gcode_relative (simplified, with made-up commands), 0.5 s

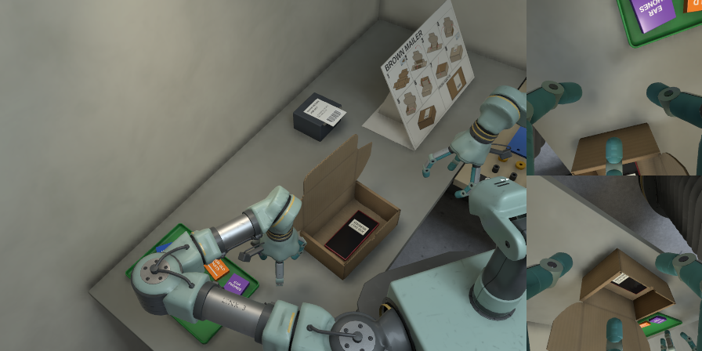R 433 -207 189, 5 34 -94, -66 72 22, 88, tips 0 -52 147, 45 26 147, -45 26 146. L 372 258 124, 4 5 -100, 73 69 6, 69, tips 0 43 145, 37 -21 145, -37 -21 145. Base. Camera -225 387 1208, 62 -12 -77, -28 -96 -8

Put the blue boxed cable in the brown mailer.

T1 G91 G1 X0.0 Y0.3 Z0.1 A0.0 B0.0 C0.0 S88.8
T2 G91 G1 X60.5 Y103.9 Z-8.1 A-0.2 B1.5 C-38.0 S69.2
